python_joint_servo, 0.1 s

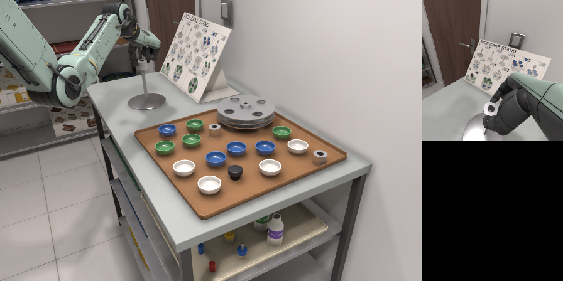R joints -29 23 90 -4 -68 42, 679 354 169, 6 42 -91, 100 -9 2, 17, tips 20 30 149, 20 80 150, 8 54 76, -14 51 68. Torso joints 760. Base. Camera -34 -709 562, 61 61 -51, 69 -72 -3
arm.servo_j([-0.499, 0.408, 1.566, -0.070, -1.193, 0.736])
arm.gripper.move(0.017)
arm.move_thumb(0.020, 0.030, 0.149)
arm.move_index(0.020, 0.080, 0.150)
arm.move_middle(0.008, 0.054, 0.076)
arm.move_ring(-0.014, 0.051, 0.068)
torso.move(0.760)
base.move(0.000, 0.000, 0.000)

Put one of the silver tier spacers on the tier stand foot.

arm.servo_j([-0.499, 0.397, 1.531, -0.071, -1.148, 0.740])
arm.gripper.move(0.002)
arm.move_thumb(0.021, 0.042, 0.146)
arm.move_index(0.022, 0.069, 0.147)
arm.move_ring(-0.014, 0.052, 0.068)
